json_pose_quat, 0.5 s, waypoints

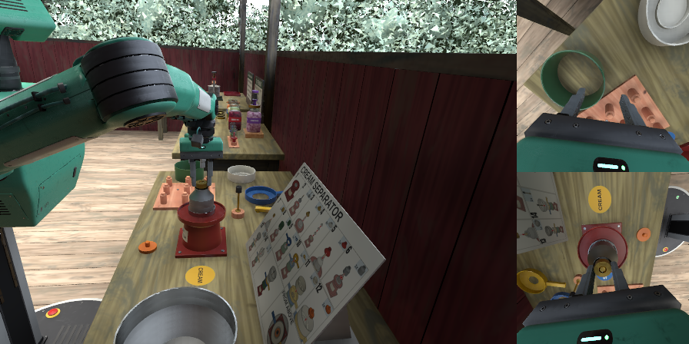R 500 4 193, 0 1 -100, -99 -12 0, 31. L 462 469 78, 0 0 -100, 66 -75 0, 67. Base. Camera 532 -791 537, 15 92 -37, 99 -13 6
{"right": {"position": [0.500, 0.004, 0.193], "rotation": [0.001, -0.747, 0.665, 0.003], "gripper": 0.031}, "left": {"position": [0.462, 0.469, 0.078], "rotation": [0.002, -0.936, -0.351, 0.001], "gripper": 0.067}, "base": [0.000, 0.000, 0.000]}

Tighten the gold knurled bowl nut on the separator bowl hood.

{"right": {"position": [0.500, 0.001, 0.193], "rotation": [-0.001, -0.273, 0.962, -0.004], "gripper": 0.000}, "base": [0.000, 0.000, -0.001]}
